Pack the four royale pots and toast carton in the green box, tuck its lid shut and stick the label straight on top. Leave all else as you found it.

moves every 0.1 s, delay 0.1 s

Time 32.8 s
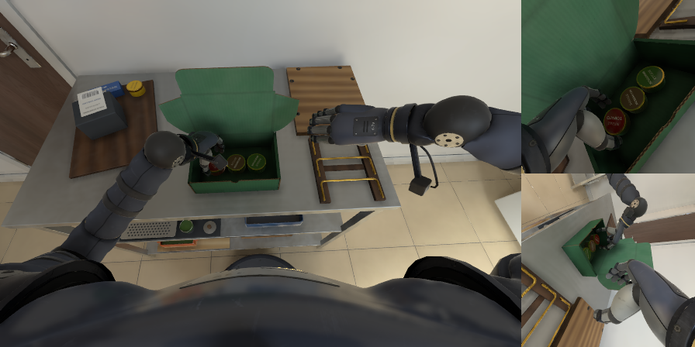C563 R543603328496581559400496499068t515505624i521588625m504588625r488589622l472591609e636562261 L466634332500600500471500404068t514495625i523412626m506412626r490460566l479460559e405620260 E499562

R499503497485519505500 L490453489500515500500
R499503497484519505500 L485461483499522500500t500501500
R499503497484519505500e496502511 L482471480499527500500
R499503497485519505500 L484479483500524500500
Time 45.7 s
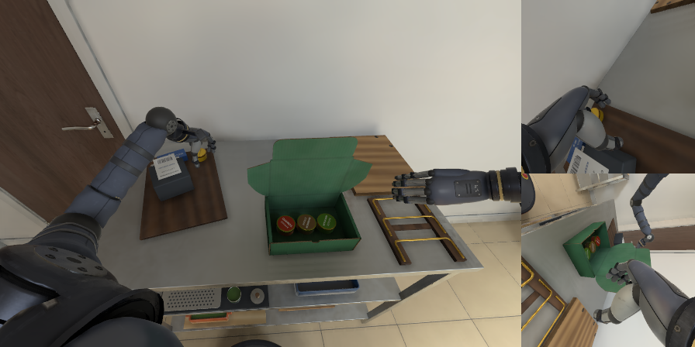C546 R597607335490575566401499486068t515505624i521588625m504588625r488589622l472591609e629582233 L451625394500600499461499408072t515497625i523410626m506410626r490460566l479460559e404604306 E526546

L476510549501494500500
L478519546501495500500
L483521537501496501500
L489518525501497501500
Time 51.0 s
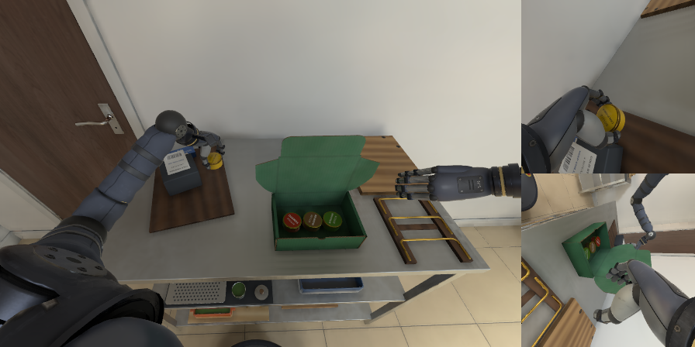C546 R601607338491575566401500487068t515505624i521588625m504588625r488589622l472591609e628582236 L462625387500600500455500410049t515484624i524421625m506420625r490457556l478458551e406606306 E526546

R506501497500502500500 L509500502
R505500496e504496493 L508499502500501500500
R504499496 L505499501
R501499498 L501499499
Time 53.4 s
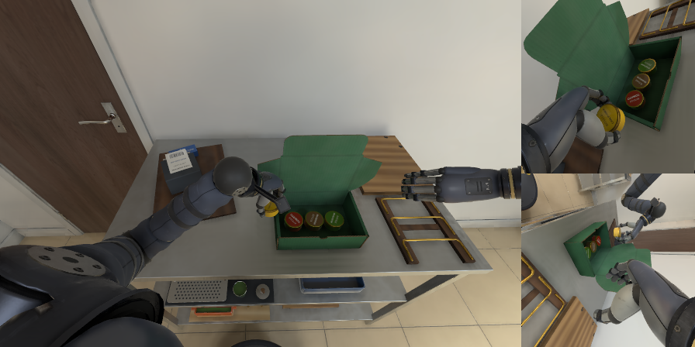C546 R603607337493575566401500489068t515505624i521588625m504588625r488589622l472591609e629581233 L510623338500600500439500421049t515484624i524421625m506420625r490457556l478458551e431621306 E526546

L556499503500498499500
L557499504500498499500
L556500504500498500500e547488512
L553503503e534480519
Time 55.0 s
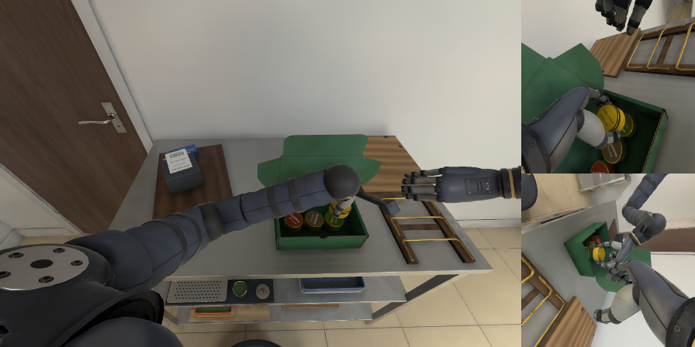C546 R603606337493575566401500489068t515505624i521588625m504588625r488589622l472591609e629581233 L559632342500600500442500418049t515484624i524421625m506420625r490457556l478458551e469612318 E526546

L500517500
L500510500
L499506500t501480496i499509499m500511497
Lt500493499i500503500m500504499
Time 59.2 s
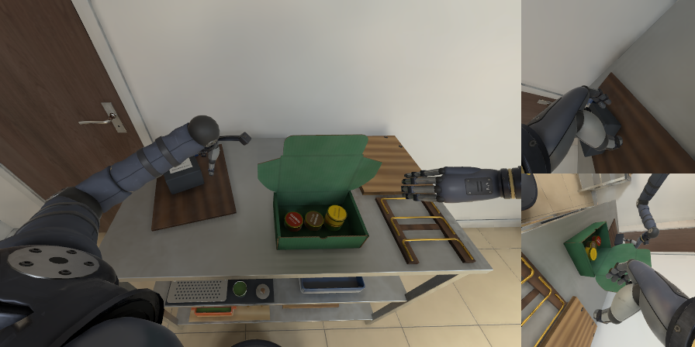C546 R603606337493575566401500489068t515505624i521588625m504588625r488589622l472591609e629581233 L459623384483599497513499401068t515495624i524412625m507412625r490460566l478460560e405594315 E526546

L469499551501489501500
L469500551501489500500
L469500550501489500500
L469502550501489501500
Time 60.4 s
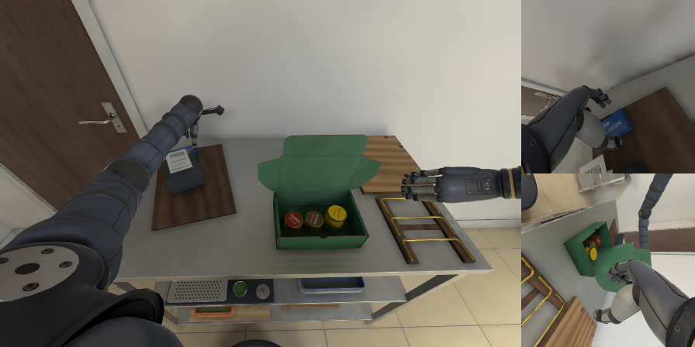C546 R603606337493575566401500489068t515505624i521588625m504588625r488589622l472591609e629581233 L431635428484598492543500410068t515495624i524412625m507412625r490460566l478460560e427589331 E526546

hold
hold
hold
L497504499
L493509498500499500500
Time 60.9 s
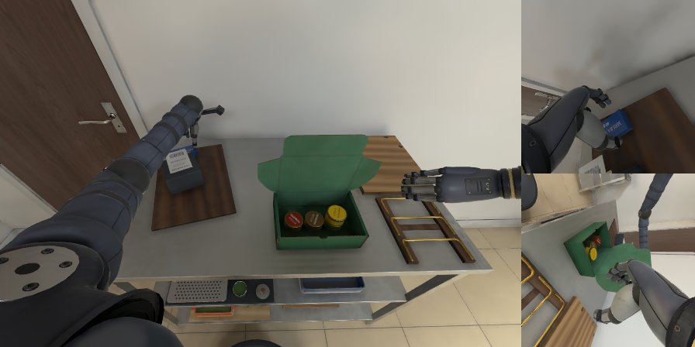C546 R603606337493575566401500489068t515505624i521588625m504588625r488589622l472591609e629581233 L431635428484598492543500410068t515495624i524412625m507412625r490460566l478460560e427589331 E526546

L490515496500498500500
L489518496t500499500
L492520498t500495500i499503500m500502500r500500499
L497518499t500498500i500502500r499500500
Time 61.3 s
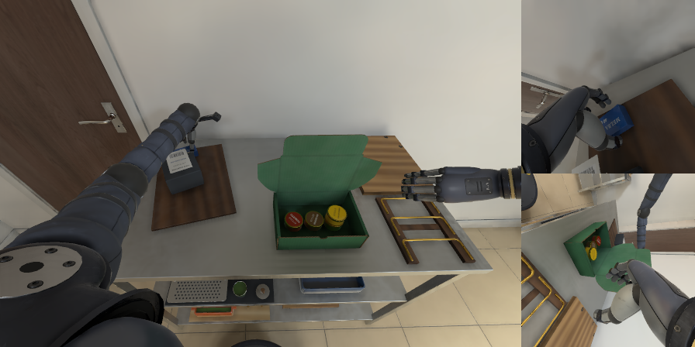C546 R603606337493575566401500489068t515505624i521588625m504588625r488589622l472591609e629581233 L427642426484598492544500410067t515494624i524412625m507412625r490460566l478460560e426591330 E526546

L500514499t500495500i500503500m500503500
L500508500t500501500i500499500m500501500r500500501
Li500499500
L500500500
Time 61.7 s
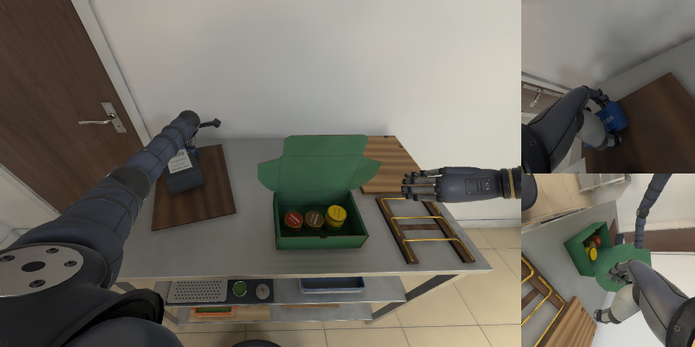C546 R603607337493575566401500489068t515505624i521588625m504588625r488589622l472591609e629581233 L426647426485598492544500410062t515491624i524414625m507414625r490460566l478460560e427593329 E526546

Lt500496500i500505500m500504500
Lt500488500i500512500m500512500
Li500512500m500512500
Li500503500m500503500r500500499l501500499
Lt501483497i499506499m499505498r500500497l501500498
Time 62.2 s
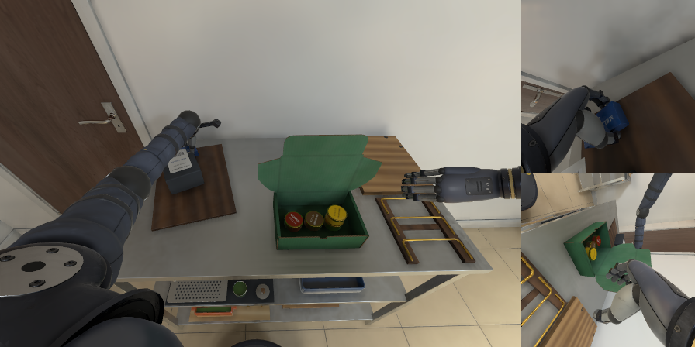C546 R603606337493575566401500489068t515505624i521588625m504588625r488589622l472591609e629581233 L426647426485598492544500410047t515485625i524423626m507423625r490460566l478460560e427593329 E526546

Lt502471493i499511498m499511496l501500497
Lt502471492i499514497m499514496r500500497
Lt502470492i499518497m500517496r500500497l500500498
Lr500500497l500500498
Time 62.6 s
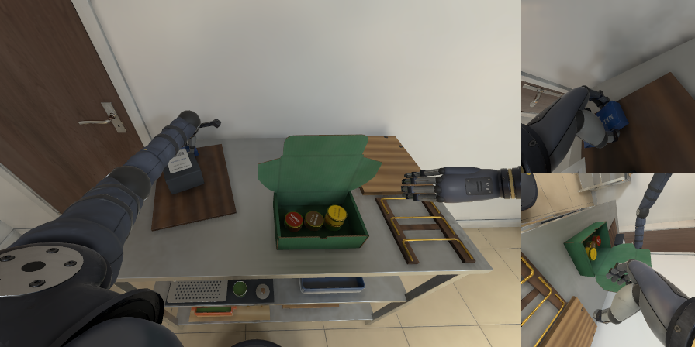C546 R603606337493575566401500489068t515505624i521588625m504588625r488589622l472591609e629581233 L426647426485598492544500410044t515481624i524423625m506422625r490460563l479460557e427593329 E526546

Lt502473493i498516497m500515496r500500497l500500498
Lt502475494i498513498m499512497r500500497l500499498
L500499500t501481496i499510498m499510497l500499498
L500492500t501483497i499509499m500508498r500499498l500499498
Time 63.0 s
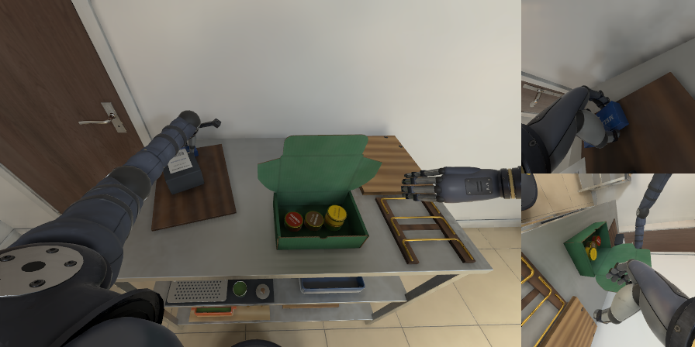C546 R603606337493575566401500489068t515505624i521588625m504588625r488589622l472591609e629581233 L426647426484598492544500410044t515482624i524424625m506423625r490460560l479460554e427593329 E526546

L500483499t501484497l500499498
L501470498t501484497i499508499r500499498l500499498
L503460496r499499499
L510455486500501500500t501483497r499499499
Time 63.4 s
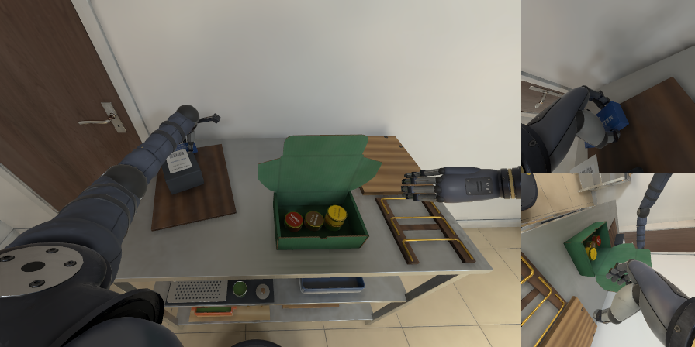C546 R603607337493575566401500489068t515505624i521588625m504588625r488589622l472591609e629581233 L427640426484598492544500410045t515483624i523423626m507423625r490459557l478458552e424591329 E526546

L517458474500503500500t501481497i499510499m499509498r500498499
L526474461500507500500t501481496i499510498
L533490452499510500500e472506480
L535499449499511500500
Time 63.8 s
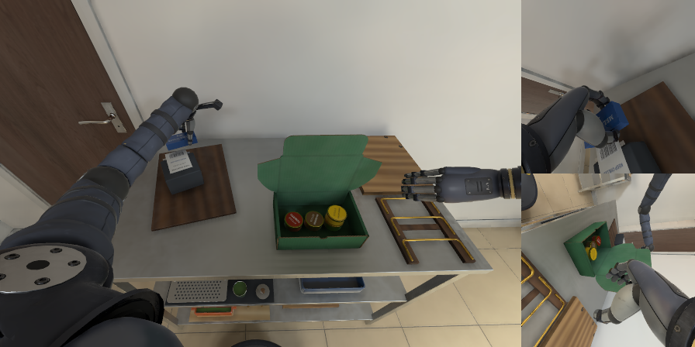C546 R603607337493575566401500489068t515505624i521588625m504588625r488589622l472591609e629581233 L434623415484599495539501408045t515483624i523423626m506423625r490458556l478458551e415591324 E526546

L535501449499512500500t501480496m500510497
L536501449498512500500t501479495i499511498
L536501449498512500500t501478495m500511497
L536501448499512499500
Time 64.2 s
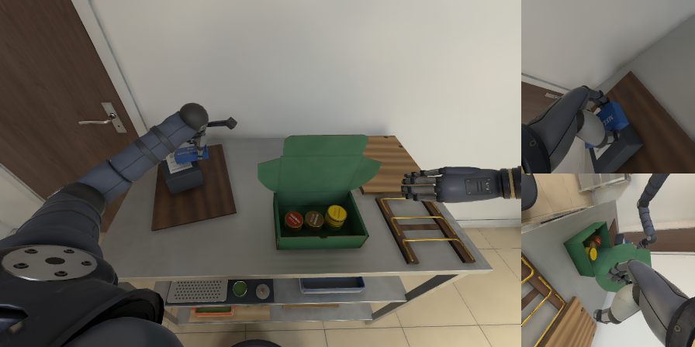C546 R603606337493575566401500489068t515505624i521588625m504588625r488589622l472591609e629581233 L450623393483598497522501403044t515483624i523424625m506424625r490457556l478458551e406593317 E526546

L536501448499512499500
L535501449499512500500
L536501449499512500500e504508498
L536501449498512500500
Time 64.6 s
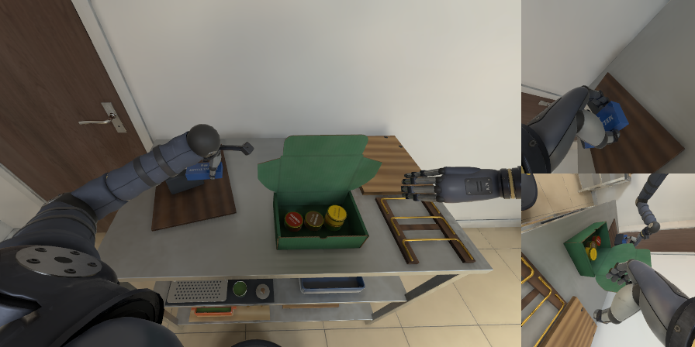C546 R603606337493575566401500489068t515505624i521588625m504588625r488589622l472591609e629581234 L465623371482598501504501400044t515483624i523424625m506424625r490457556l478458551e404596313 E526546

L536501449498512500500
L539501451499511500500
L541501456499509500500
L541500470e537508519
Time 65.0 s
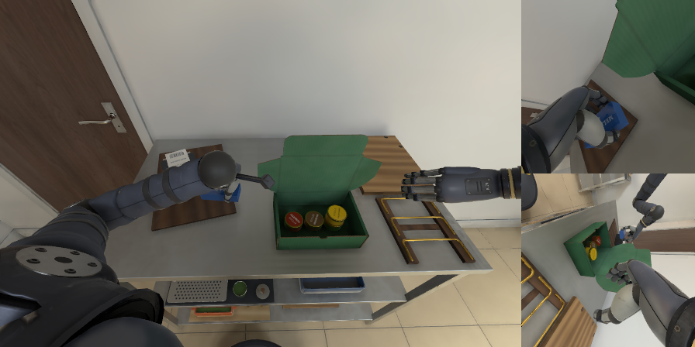C546 R603606337493575566401500489068t515505624i521588625m504588625r488589622l472591609e629581233 L481623348482598503486501401044t515483624i523424625m506424625r490457556l478458551e411603313 E526546

L540500483e532478537
L538500490499498500500e531458545
L542500496499495499500e542453543
L548499502499492499500e554457536
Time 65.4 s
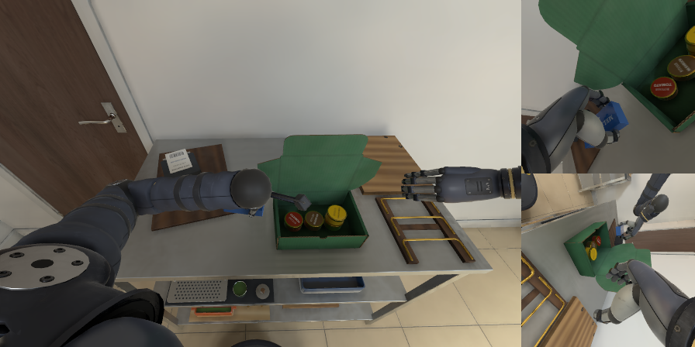C546 R603606337493575566401500489068t515505624i521588625m504588625r488589622l472591609e629581233 L499623338482598503483500401044t515483624i523424625m506424625r490457556l478458551e426596327 E526546

L553499505500490500500e562467525
L557500506500489500500e565476514
L556502505500492500500e560481506
L550506504500496499500e551478502
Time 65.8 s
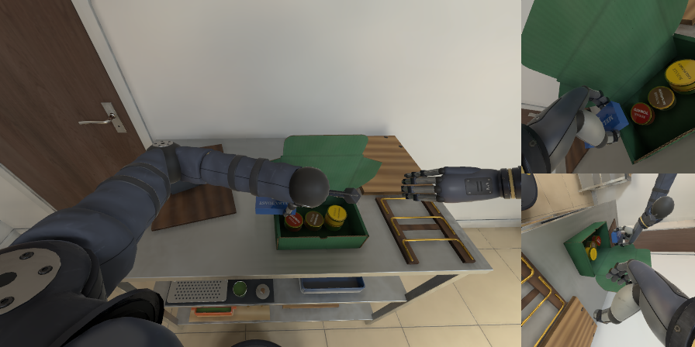C546 R603606337493575566401500489068t515505624i521588625m504588625r488589622l472591609e629581233 L522623340482598501498500400044t515483624i523424625m506424625r490457556l478458551e453581338 E526546

L539508503e540477500
L528506502e528481499
L517504501e516488499
hold
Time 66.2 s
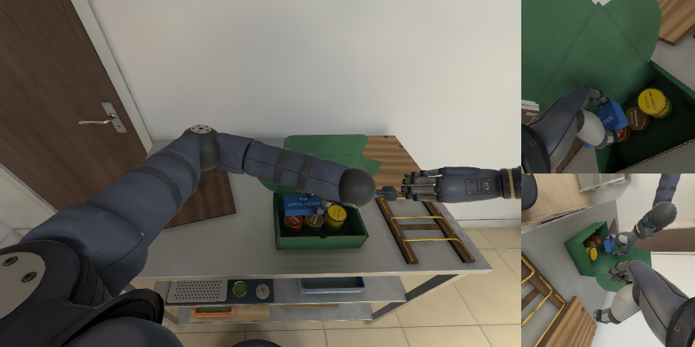C546 R603607337493575566401500489068t515505624i521588625m504588625r488589622l472591609e629581233 L540626341482598500502500400044t515483624i523424625m506424625r490457556l478458551e471572339 E526546

L500500500500500500500
L499500500
hold
R501500499
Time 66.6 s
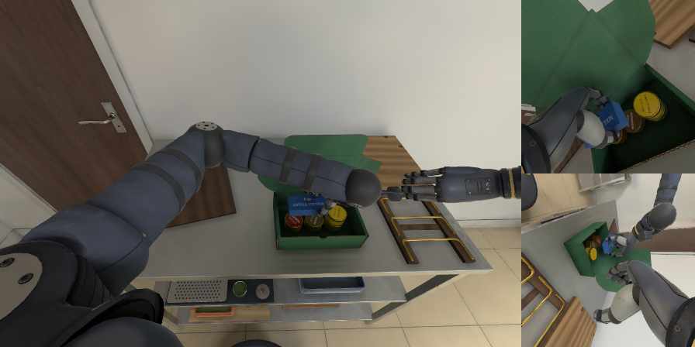C546 R603606337493575566401500489068t515505624i521588625m504588625r488589622l472591609e629581233 L542627342483598500502500400044t515483624i523424625m506424625r490457556l478458551e473571338 E526546

L501499499 B500500502
R501500498 L502499499 B500500504
R501500498500501500500 L502500499 B500500506
R502499498 L502500499500501500500 B500500508
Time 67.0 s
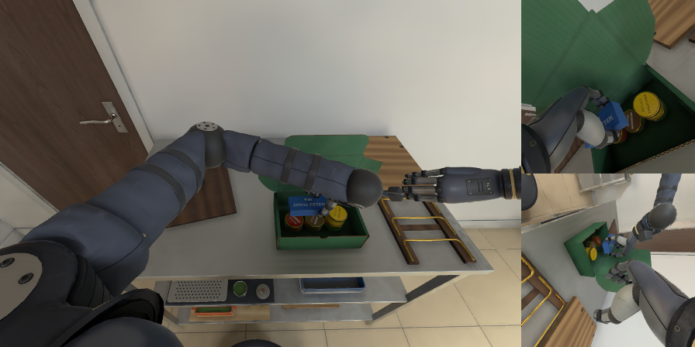C546 R604606336493575566401500489068t515505624i521588625m504588625r488589622l472591609e629581233 L542626341483598500502500400044t515483624i523424625m506424625r490457556l478458551e474571338 E526546

R504499496500501500500 L503500498 B500500510
R505500495500501500500 L505500498500502500500 B500500512
R506500493500502500500 L508500497 B500500513
R508500491500502500500 L509499496500502500500 B500500514
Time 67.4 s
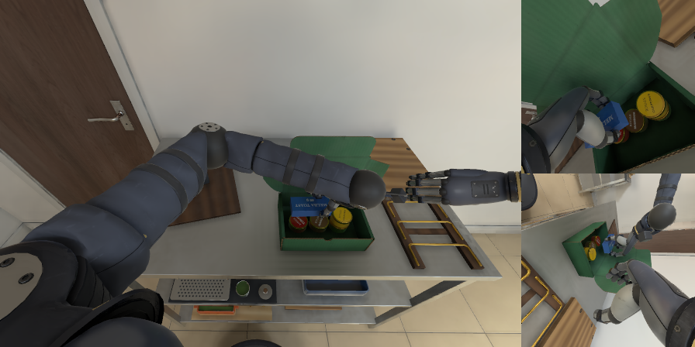C546 R606606335494575566400500491068t515505624i521588625m504588625r488589622l472591609e630581231 L544627341482598500500500400044t515483624i523424625m506424625r490457556l478458551e475571338 E526546

R510500490500502500500 L510499495500503500500 B500500516
R510500489500503500500 L512499495500503500500 B500500518
R511500488500503500500 L512500494500503500500 B500500519
R512499487500503500500 L513500494500503499500 B500500519
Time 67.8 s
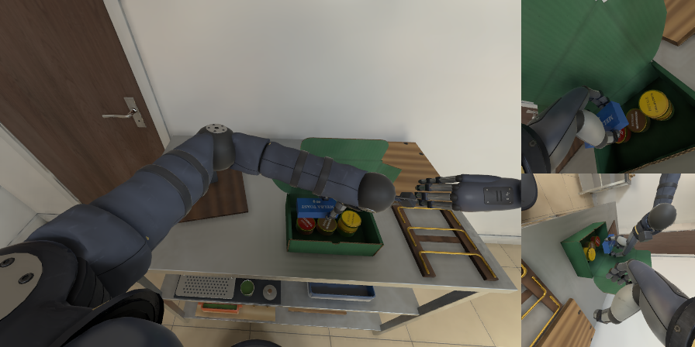C546 R610606330496575566400500495068t515505624i521588625m504588625r488589622l472591609e631580226 L549626339482598501496500400044t515483624i523424625m506424625r490457556l478458551e479571337 E526546

R513500486500504500500 L515500493500504499500 B500500520
R513500484500504500500 L515499492500504500500 B500500522
R514499483500504500500 L515499491500504500500 B500500523
R514500483500504500500e503492480 L516500491500504500500e514496495 B500500523
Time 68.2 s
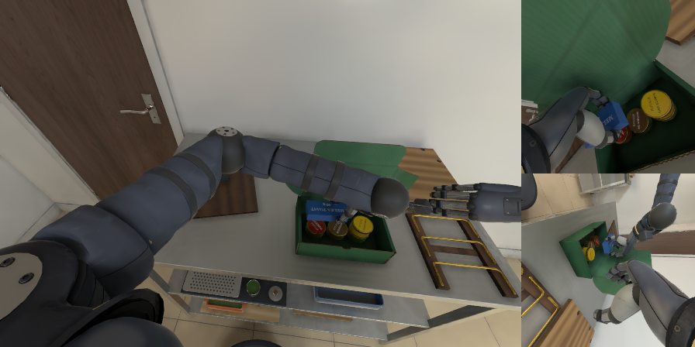C546 R616606324500575567400500501068t515505624i521588625m504588625r488589622l472591609e632579218 L555627336483598502491500400044t515483624i523424625m506424625r490457556l478458551e484571334 E526546

R514500482500504500500e503491479 L517500490500504500500 B500500523
R514500481500504500500e502492478 L517499490500504500500 B500500523
R514500480500504500500 L517500489500504500500 B500500523
R514500480500504500500 L517500489500505499500 B500500524
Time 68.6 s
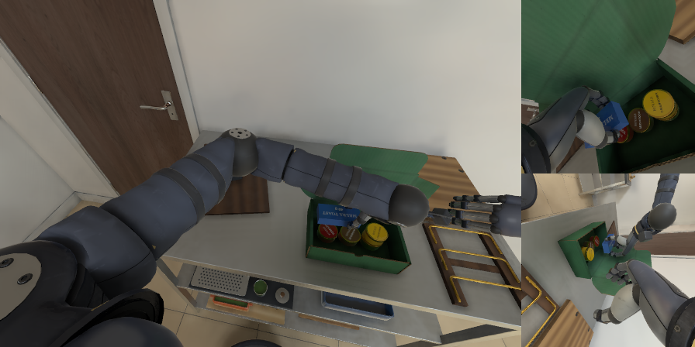C546 R622606316504574567400500507068t515505624i521588625m504588625r488589622l472591609e634576208 L563627331483598503485500401044t515483624i523424625m506424625r490457556l478458551e491570332 E526546

R513500480500504500500 L516500489500505499500 B500500524
R513500480500505500500 L516499489500504500500 B500500523
R513500479500505500500 L516499488500504500500 B500500522
R513499478500504500500 L516500487500505500500 B500500521
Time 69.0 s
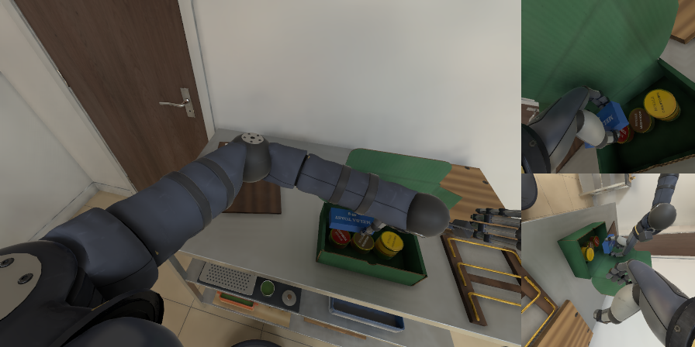C546 R629606307509574566401500514068t515505624i521588625m504588625r488589622l472591609e634571198 L570626327483598504478500403044t515483624i523424625m506424625r490457556l478458551e497571328 E526546

R512499479500504500500 L516500487500505500500 B500500521
R511500480500504500500 L515500488500504500500 B500500520
R510500482500504500500 L513500489500504500500 B500500519
R509500482500504500500 L513499490500504499500e512496492 B500500517
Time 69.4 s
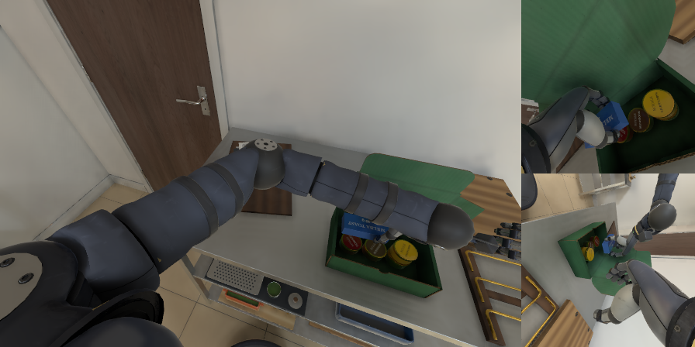C546 R634606297513574566402500520068t515505624i521588625m504588625r488589622l472591609e632565188 L577627321483598505471500404044t515483624i523424625m506424625r490457556l478458551e502571324 E526546

R508500482500504500500 L512499489500504499500 B500500516
R508500483499503500500 L511499489501503500500 B500500514
R507500484500503500500 L510500490500503500500 B500500513
R506500486500503500500 L509500491500503500500 B500500511
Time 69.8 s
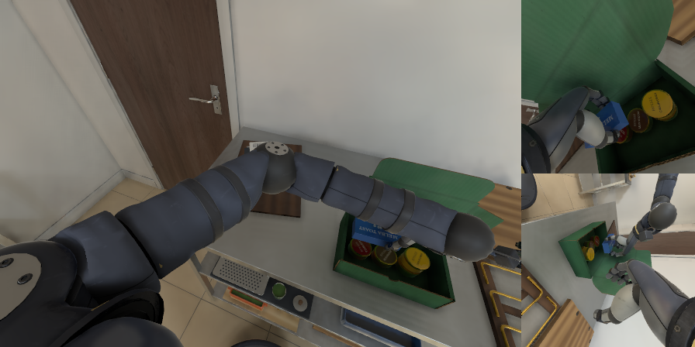C546 R638606290517575564403500526068t515505624i521588625m504588625r488589622l472591609e631558181 L583626316484598506466500406044t515483624i523424625m506424625r490457556l478458551e507570320 E526546

R506500488500502500500 L508500493500502500500 B500500510
R505500489500502500500 L507500493500502500500 B500500508
R504500490 L506500494500502500500 B500500506
R503500492500501500500 L504500495500502500500 B500500503
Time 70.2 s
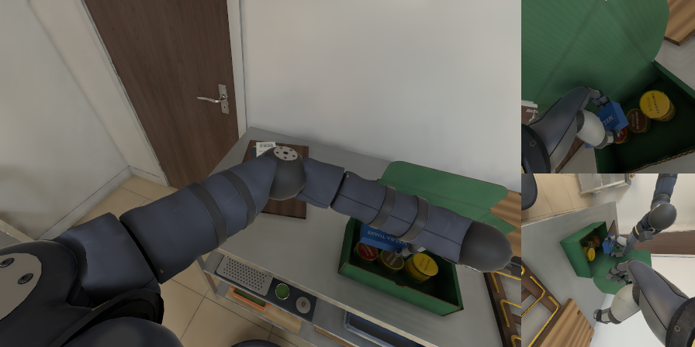C546 R641606284520574564405500530068t515505624i521588625m504588625r488589622l472591609e629552177 L587627313484598506462500407044t515483624i523424625m506424625r490457556l478458551e510570317 E526546

R502499493500502500500 L503499496 B500500502
R502499495 L503499497500501500500
R501500497 L502499498
R501500498 L501500499
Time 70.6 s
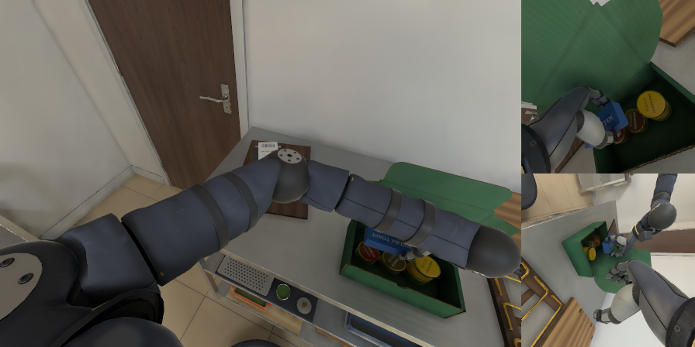C546 R642606281521574563405500532068t515505624i521588625m504588625r488589622l472591609e628549175 L588626311484598507460500408044t515483624i523424625m506424625r490457556l478458551e511570316 E526546

L501500499
R500500499
hold
hold
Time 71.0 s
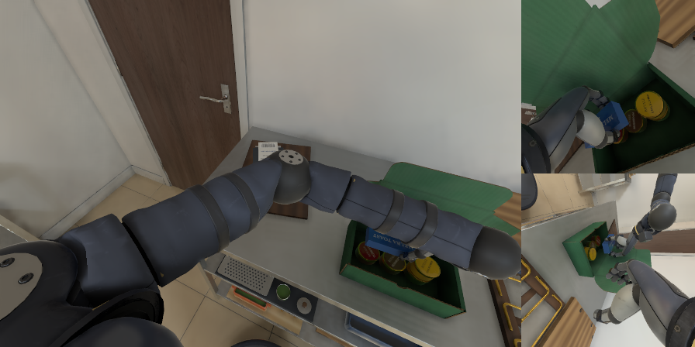C546 R643606280521574563405500532068t515505624i521588625m504588625r488589622l472591609e627549175 L589626311484598507460500408044t515483624i523424625m506424625r490457556l478458551e512570315 E526546

hold
E490500
E465500
E433500
E406500
